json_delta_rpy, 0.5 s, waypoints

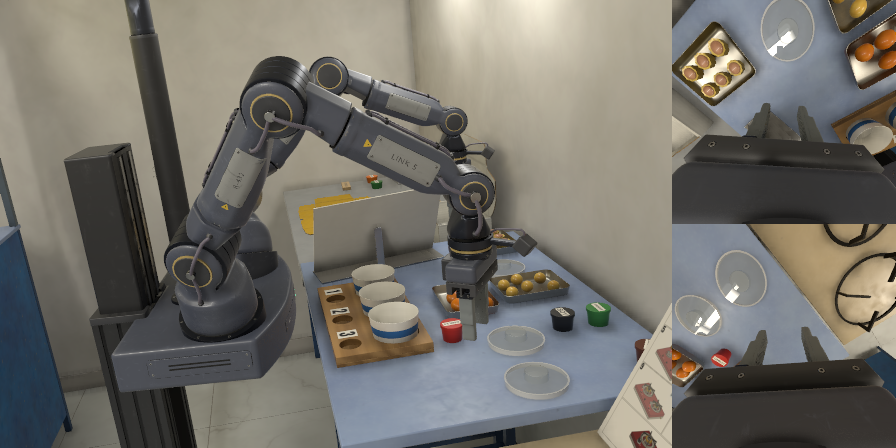R 502 -318 991, 1 0 -100, -50 -86 -1, 49. L 583 293 998, 0 -3 -100, -54 -84 3, 39. Base. Camera 329 -1271 1472, -3 96 -29, 99 0 -11

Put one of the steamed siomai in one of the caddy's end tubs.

{"right": {"position": {"x": -0.3, "y": 0.3, "z": 0.2}}, "left": {"position": {"x": 80.4, "y": 109.1, "z": -77.2}, "rotation": {"roll": 0.9, "pitch": -1.7, "yaw": -2.4}}, "base": {"forward": 0.1, "left": -0.1, "turn_left": 0.0}}
